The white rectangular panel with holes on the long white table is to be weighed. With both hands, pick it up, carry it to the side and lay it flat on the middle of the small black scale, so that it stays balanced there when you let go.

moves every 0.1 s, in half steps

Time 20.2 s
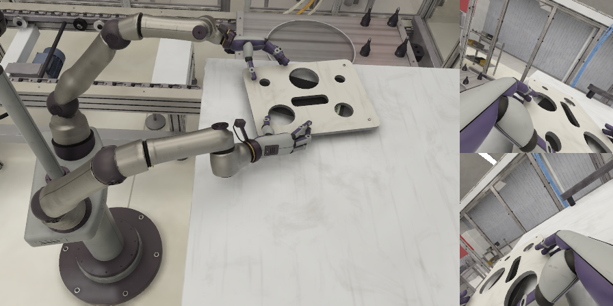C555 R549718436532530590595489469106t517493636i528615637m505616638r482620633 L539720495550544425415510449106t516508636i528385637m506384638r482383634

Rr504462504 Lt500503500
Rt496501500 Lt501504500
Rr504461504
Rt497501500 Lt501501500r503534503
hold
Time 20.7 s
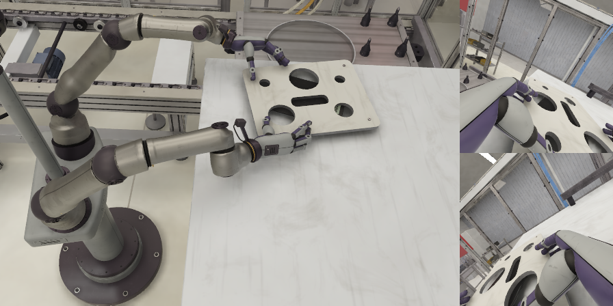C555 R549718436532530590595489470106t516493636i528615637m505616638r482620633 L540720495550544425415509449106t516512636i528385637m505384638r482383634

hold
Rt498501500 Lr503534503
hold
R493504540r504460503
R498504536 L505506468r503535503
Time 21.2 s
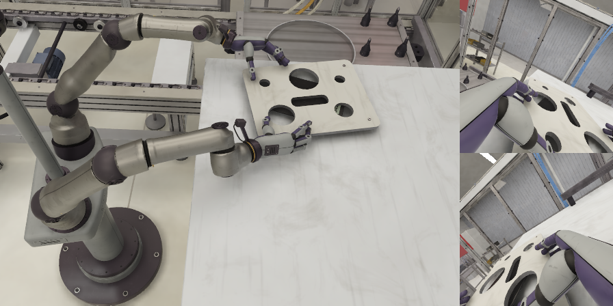C555 R549718436532530590595489470106t516492636i528615637m505616638r482619633 L540720495550544425415509449106t517512636i528385637m506384638r482384634

R506504530 L511504476
R514502521509484504500 L517502487491514502500
R517498514515486507500t499501500 L518500494485512503500r503531502
R519496506522490513500t501498501r503471502 L516496501478508506500r502525501
R518494500525492516500t502496501r502478501 L515494507474504509500r502522501
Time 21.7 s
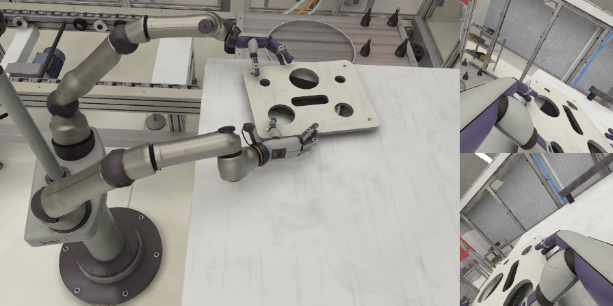C555 R554717433530525592595495470106t515493636i528615637m505616638r484600636 L543719499549540422414504448106t517512636i528385637m506384638r484400637

R512488490526494514500t502495500r502483501 L505488513472502506500r501513501
R502482480524498513500 L492482519474500505500r501507501
R482468469517498508500r501494500 L473470523485500503500r500503499
R465462462t500499500r500503500 L453462527r499492500
R448452458r498519499 L436452521498502502500r498479498
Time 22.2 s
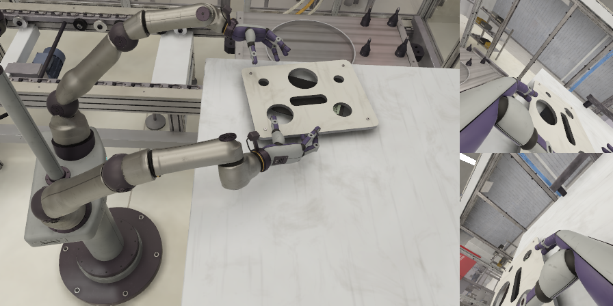C555 R552711426528513595595508471106t517488636i528615637m506616638r485586637 L539713505549529418415492447106t517512636i528385637m505384638r485409637

R433448461r498523499 L425448516r498478497
R423452467r498520498 L417452506r499484497
R420458472r499515497 L414460502r499492498
R431468481 L427470496
R445478490 L446480494
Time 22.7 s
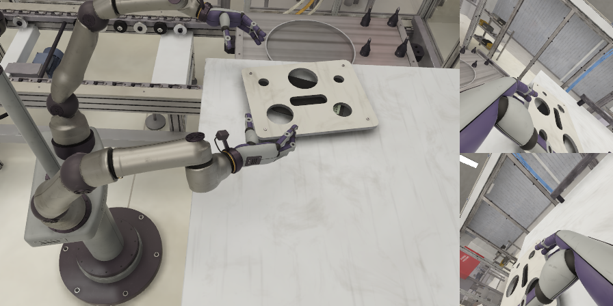C555 R532699418528513595595508471106t517488636i528615637m506616638r483614634 L518701506548528417415491447106t517512636i528385637m506384638r482385634

R468490497 L468488495r500499500
hold
hold
hold
hold
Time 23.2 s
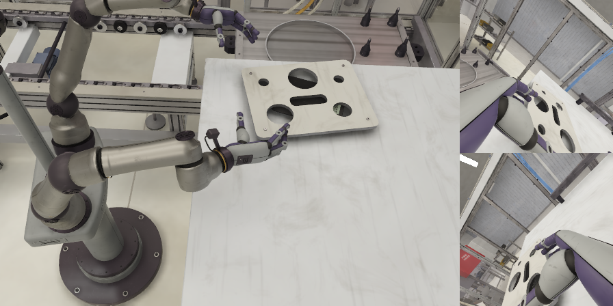C555 R528697417527513595596508472106t517488636i528615637m505616638r482616634 L514699506548529417415491448106t517512636i528385637m505384638r482384634

hold
hold
hold
hold
hold
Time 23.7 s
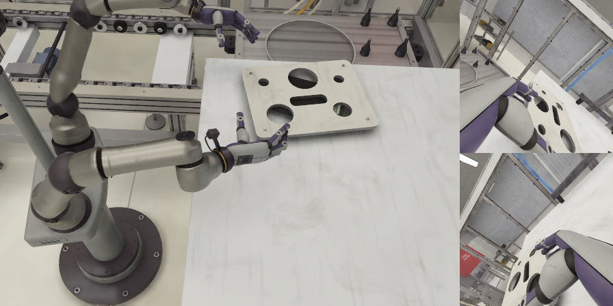C555 R528697417527513595596508472106t517488636i528615637m505616638r482616634 L514699506548529417415491448106t517512636i528385637m506384638r482384634

done
